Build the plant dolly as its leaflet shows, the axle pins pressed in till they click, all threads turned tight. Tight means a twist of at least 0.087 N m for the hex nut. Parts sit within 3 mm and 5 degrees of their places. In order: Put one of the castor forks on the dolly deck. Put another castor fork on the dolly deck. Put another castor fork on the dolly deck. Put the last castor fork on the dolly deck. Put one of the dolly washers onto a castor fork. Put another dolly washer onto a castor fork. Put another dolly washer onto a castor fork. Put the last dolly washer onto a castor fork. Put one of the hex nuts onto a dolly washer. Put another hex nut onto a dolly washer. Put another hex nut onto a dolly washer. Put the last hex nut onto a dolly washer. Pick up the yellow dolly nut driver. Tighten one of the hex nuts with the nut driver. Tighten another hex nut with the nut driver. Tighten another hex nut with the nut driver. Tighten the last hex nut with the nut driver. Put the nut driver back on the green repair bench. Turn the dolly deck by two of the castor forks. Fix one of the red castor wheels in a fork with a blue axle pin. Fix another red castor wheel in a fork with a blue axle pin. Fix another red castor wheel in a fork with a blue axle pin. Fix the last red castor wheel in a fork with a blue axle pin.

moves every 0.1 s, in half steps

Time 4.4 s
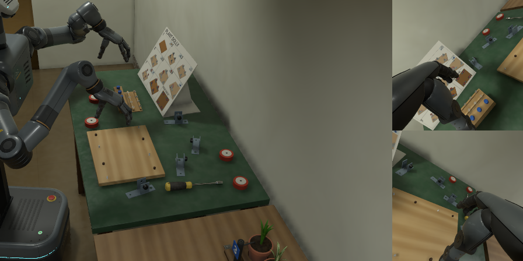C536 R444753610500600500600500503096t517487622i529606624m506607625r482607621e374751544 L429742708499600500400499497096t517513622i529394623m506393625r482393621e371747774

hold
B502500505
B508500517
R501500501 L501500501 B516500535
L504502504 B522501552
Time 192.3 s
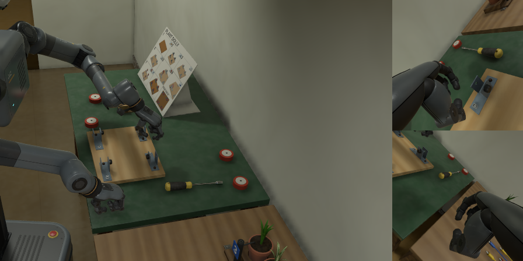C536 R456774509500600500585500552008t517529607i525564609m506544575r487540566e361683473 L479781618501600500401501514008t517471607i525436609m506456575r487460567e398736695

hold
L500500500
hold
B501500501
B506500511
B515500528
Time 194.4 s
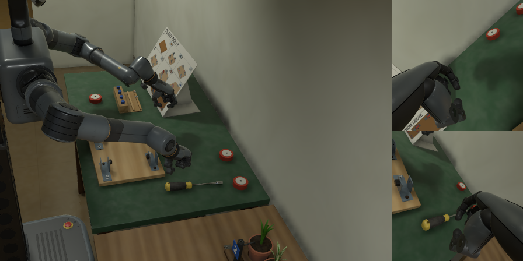C536 R506774563500600500562500579008t517529607i525564609m506544575r487540566e430683497 L489779674501600500402501478008t517471607i525436609m506456575r487460567e388736718

L506506506
hold
hold
hold
hold
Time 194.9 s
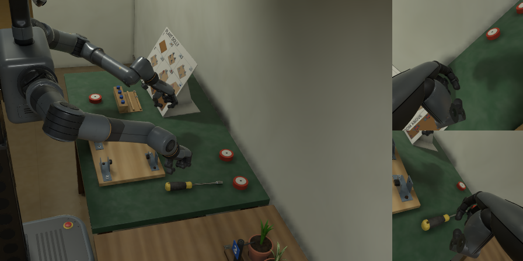C536 R506774564500600500562500579008t517529607i525564609m506544575r487540566e430683497 L490780674500600500402500478008t517471607i525436609m506456575r487460567e388736718

hold
L490506518500512500500
L477512539500524500500
L460518562500538500500
L449524579500550500500
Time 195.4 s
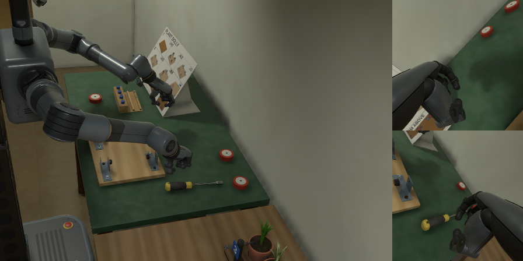C536 R506774564500600500562500579008t517529607i525564609m506544575r487540566e430683497 L485782682500600500400500495008t517471607i525436609m506456575r487460567e380733724

L443528590499560501500
L443532596500562503500
L444530594501560501500
L447526592500556500500
L447526592500554500500
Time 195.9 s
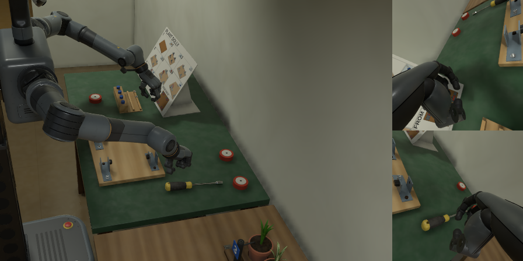C536 R506774564500600500562500579008t517529607i525564609m506544575r487540566e430683497 L470790707500600500412500548008t517471607i525436609m506456575r487460567e365717733

L446526590500556503500
L447528586500558503500
L448526582499556501500
L454524568499548501500
L467516549500534503500
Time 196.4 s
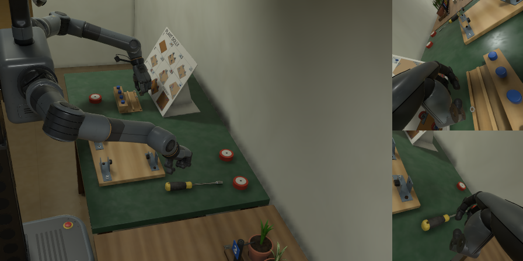C536 R506774564500600500562500579008t517529607i525564609m506544575r487540566e430683497 L457797729501600499445501584008t517471607i525436609m506456575r487460567e365719732

L480510528501520501500
L493502510501510501500
L499500501
L500500500
hold
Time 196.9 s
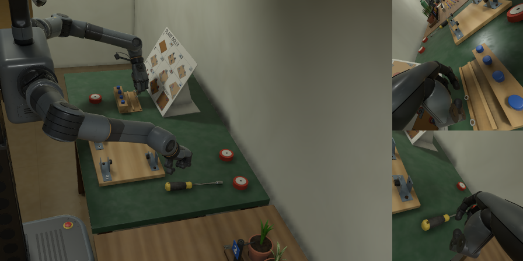C536 R506774564500600500562500579008t517529607i525564609m506544575r487540566e430683497 L455798732500600500454500589008t517471607i525436609m506456575r487460567e367720732

hold
L499514496
L497528491
L497532491
L499528496
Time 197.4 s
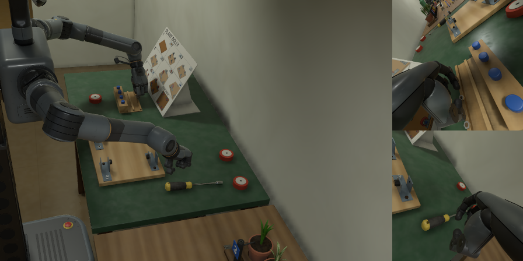C536 R506774564500600500562500579008t517529607i525564609m506544575r487540566e430683497 L454804731500600500454500589008t517471607i525436609m506456575r487460567e367722731

L499522499
L499514499
L499506499
L499502501
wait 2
Lt500498500i500502500
Lt500496500i499504500
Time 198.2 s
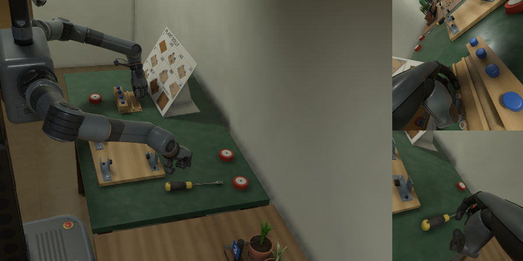C536 R506774564500600500562500579008t517529607i525564609m506544575r487540566e430683497 L454806731500600500454500589008t517471607i525437608m506456575r487460567e368724731

hold
L500502500t500497500i499504500
Li499504500
Lt500498501i499504501
Lt500497501i500504501
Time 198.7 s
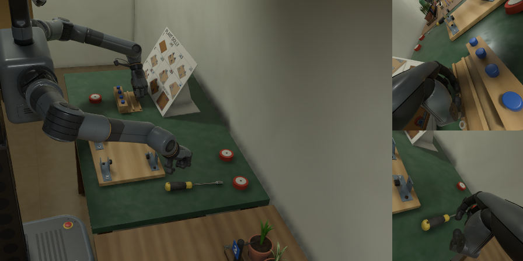C536 R506774564500600500562500579008t517529607i525564609m506544575r487540566e430683497 L454806731500600500453500589000t517466607i525443608m506456575r487460567e368724731

Lt500497500i500504500
Lt500500499i500501499
Lt501498498i500503497m500500497r500500498
Lr500500497
Lt501496499i500504499m500500497r500500497
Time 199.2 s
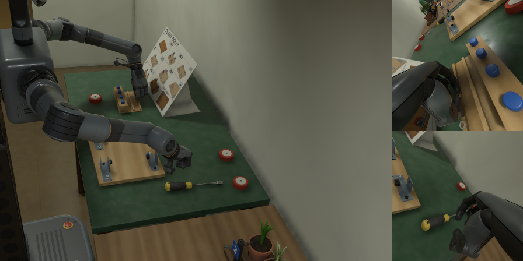C536 R506774564500600500562500579008t517529607i525564609m506544575r487540566e430683497 L454806731500600500453500589000t517466607i525445608m506456573r487459565e368724731

Lm500500497r500500497
hold
Lm500500497r500500497
L500500500
L500494500m500500497r500499498
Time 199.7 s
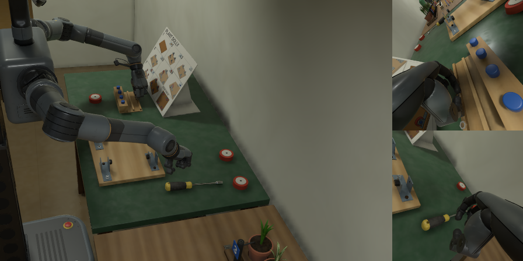C536 R506774564500600500562500579008t517529607i525564609m506544575r487540566e430683497 L454806731500600500453500589000t517466607i525445609m506456568r487459561e368724731

L500486500
L500472500t501495498i500505497r500499498
L500460500m500499498r500499498
L500456500
L501460499
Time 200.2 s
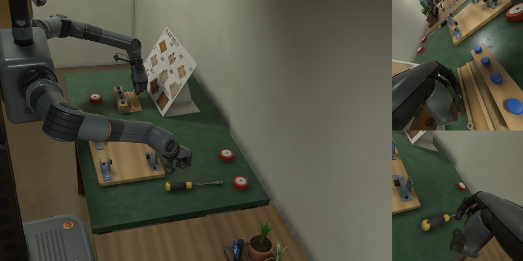C536 R506774564500600500562500579008t517529607i525564609m506544575r487540566e430683497 L454799731500600500454500589000t517466607i525445609m506455565r487458558e366720732

L500474500
Lm500500499r500499499
hold
hold
L499482493
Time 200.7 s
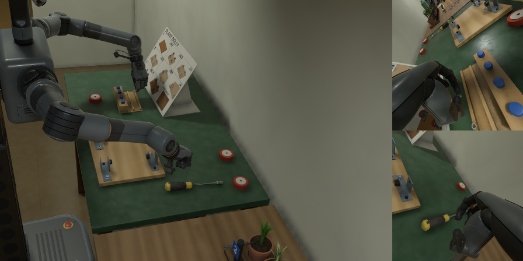C536 R506774564500600500562500579008t517529607i525564609m506544575r487540566e430683497 L454795731500600500453500589000t517466607i525445609m506455564r486457557e365719732

L496460482500502500500
L492438466500506500500
L486428446500510500500e476456510
L481432423500518500500
L478446407499526501500
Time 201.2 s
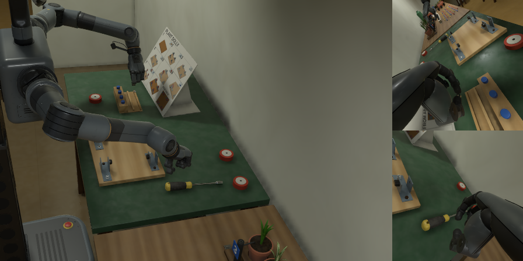C536 R506774564500600500562500579008t517529607i525564609m506544575r487540566e430683497 L450778717500600501463500593000t517466607i525445609m506455564r486457557e359710735

L475468395499534501500
L477486391500538500500
L474496388499540501500
L474498385497540500500
L475500387497540500500e533516496
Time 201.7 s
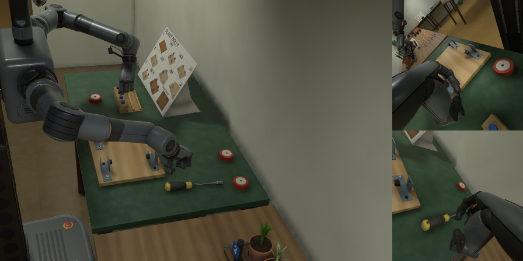C536 R506774564500600500562500579008t517529607i525564609m506544575r487540566e430683497 L443775687500600500499500600000t517466607i525445609m506455564r486457557e361711734

L474500388499540501500
L474500388500540500500
L473500387500538500500
L473500387500538500500
L474502388499540501500
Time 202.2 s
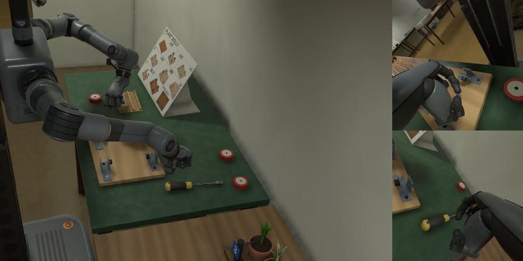C536 R506774564500600500562500579008t517529607i525564609m506544575r487540566e430683497 L436775659500600500532500595000t517466607i525445609m506455564r486457557e375718731

L474506388499540501500e575532465
L475514390500536500500e577532458
L475534395499532499500e570538451
L477554405499528499500
L481568426499520499500
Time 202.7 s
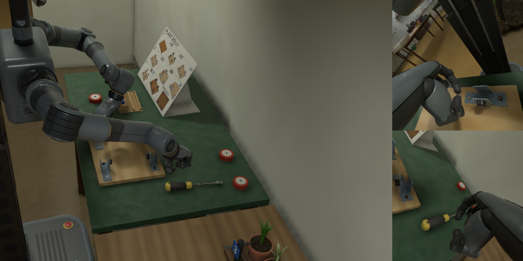C536 R506774564500600500562500579008t517529607i525564609m506544575r487540566e430683497 L429784629500600500562500578000t517465607i525445609m506455564r486457557e394729719

L486574446500510500500
L490562467499504501500
L494542483
L499522493499500499500
hold
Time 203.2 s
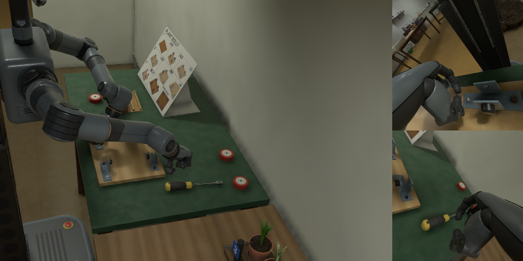C536 R506774564500600500562500579008t517529607i525564609m506544575r487540566e430683497 L427796622500600500565500576000t517466607i525445609m506455564r486457557e397736711

hold
hold
L497506508
L496514513
L496516510
L497514506
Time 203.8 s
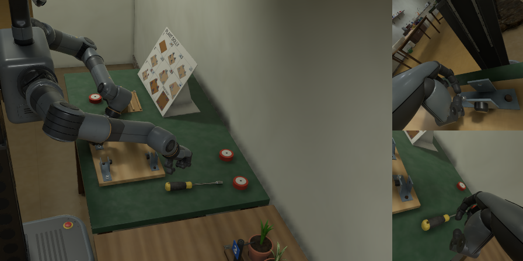C536 R506774564500600500562500579008t517529607i525564609m506544575r487540566e430683497 L426798624500600500565500576000t517466607i525445609m506455564r486457557e396737712

L499508504
hold
L500500500
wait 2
L500502500
L501504499
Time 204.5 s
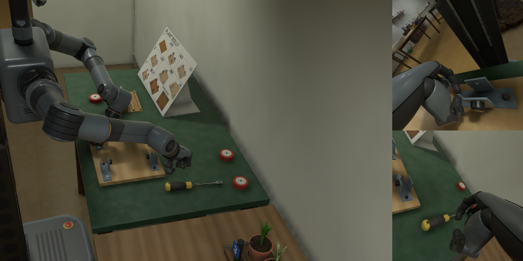C536 R506774564500600500562500579008t517529607i525564609m506544575r487540566e430683497 L426800624500600500565500576000t517466607i525445609m506455564r486457557e395737712

L501506499
hold
L499502499
hold
hold
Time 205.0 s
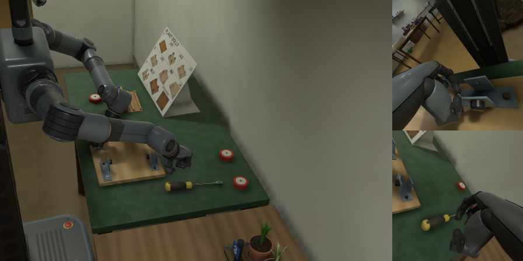C536 R506774564500600500562500579008t517529607i525564609m506544575r487540566e430683497 L426801624500600500565500576000t517466607i525445609m506455564r486457557e395738712

L500502500500502500500
L500500500500514500500
L500500500500528500500
L500502500500534500500
L500500500500536500500
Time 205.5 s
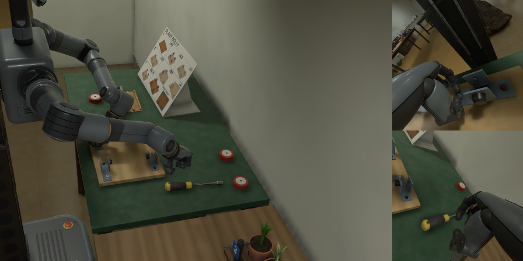C536 R506774564500600500562500579008t517529607i525564609m506544575r487540566e430683497 L426801624500600500579500561000t517465607i525445609m506455564r486457557e399737709

L499500501500534500500t500496499i499506497m500500499
L500500500501534499500
L500502500500534500500
L501502501500534500500i500506496
L501502501500534500500
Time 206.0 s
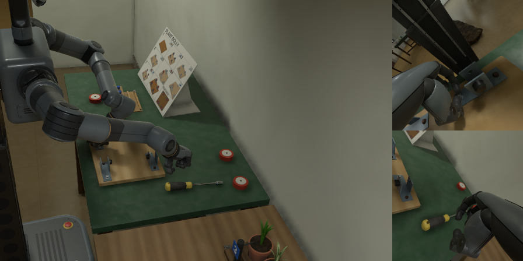C536 R506774564500600500562500579008t517529607i525564609m506544575r487540566e430683497 L426801624500600499594500533000t517465608i525445609m506455563r486457557e406736703

L500502500501534499500
L500502500501536499500
L501502501501532501500
L501500501501520501500
hold
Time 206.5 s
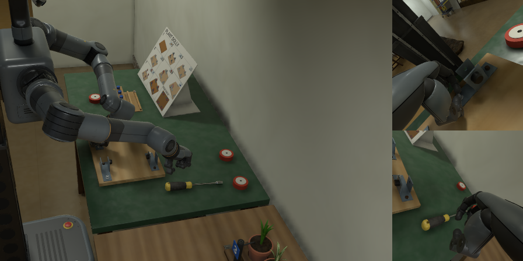C536 R506774564500600500562500579008t517529607i525564609m506544575r487540566e430683497 L426801624500600500600500507000t517465608i525445609m506455563r486457557e411735698

hold
L500500500500500500500t501497499i500504497
Lt500499500i500502499
Lt500501500i500499500
Lt500502500i500498500
Lt500503500i500497500
Lt500505500i500493500m500501503r500501503
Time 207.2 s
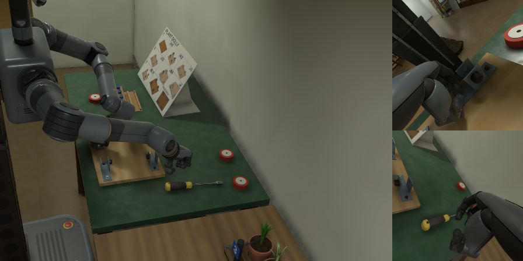C536 R506774564500600500562500579008t517529607i525564609m506544575r487540566e430683497 L426801624500600500600500507001t516467608i525443609m506455563r486457557e411734698

Lt501505500i501493500m500500506r500502506
Lt501503500m500500506r500502507
Lm500500506r500502506
Lm500500505
L500498500m500501505
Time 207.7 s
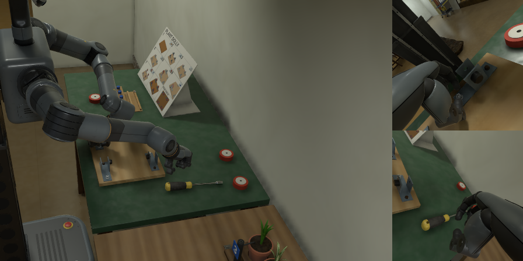C536 R506774564500600500562500579008t517529607i525564609m506544575r487540566e430683497 L426801624500600500600500507009t517471608i525436609m506456571r487460565e411734698

L500484500r500500501
L500466500
L500448500
L500438500
L500446500
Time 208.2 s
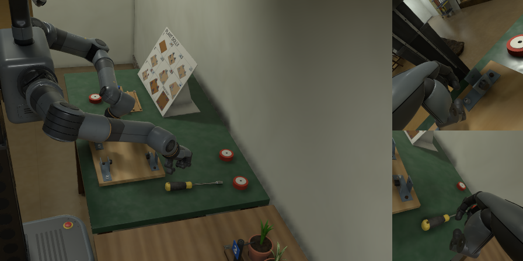C536 R506774564500600500562500579008t517529607i525564609m506544575r487540566e430683497 L426791624500600500600500507008t517471608i525436609m506457575r487460566e412731700

L501462501
L500480500
hold
hold
hold
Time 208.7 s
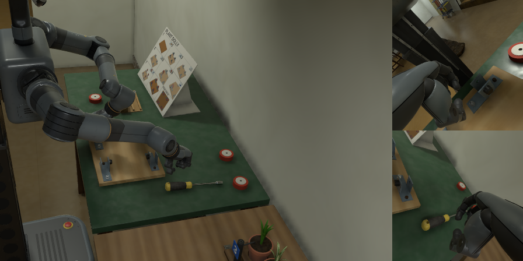C536 R506774564500600500562500579008t517529607i525564609m506544575r487540566e430683497 L426786624500600500600500507008t517471608i525436609m506457575r487460566e412729700

L504498518500490500500
L510494541500480500500
L512488567499470499500
L515486586500462500500
L519484602500454500500
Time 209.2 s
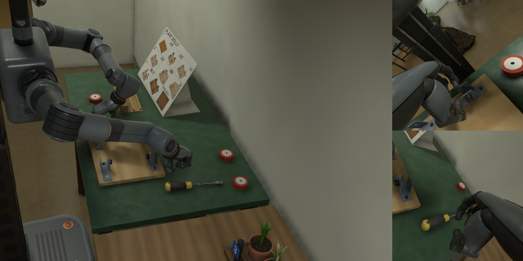C536 R506774564500600500562500579008t517529607i525564609m506544575r487540566e430683497 L429783640500600500595500533008t517471608i525436609m506457575r487460566e403726712

L522482605500450500500
L522484608499450501500e426462562
L522488608500450500500
L522492610500450500500
L522496610500452500500
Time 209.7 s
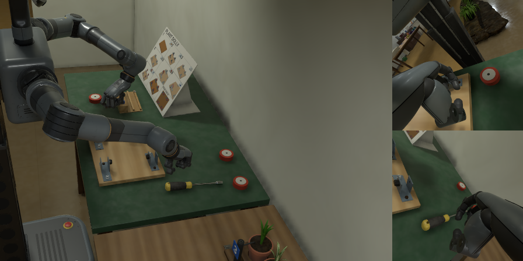C536 R506774564500600500562500579008t517529607i525564609m506544575r487540566e430683497 L435780669500600499569500572008t517471608i525436609m506457575r487460566e383718729

L522498610501452501500
L522500610501450501500
L523500609500450500500
L522500608501450499500
L520508609501450499500e469480508
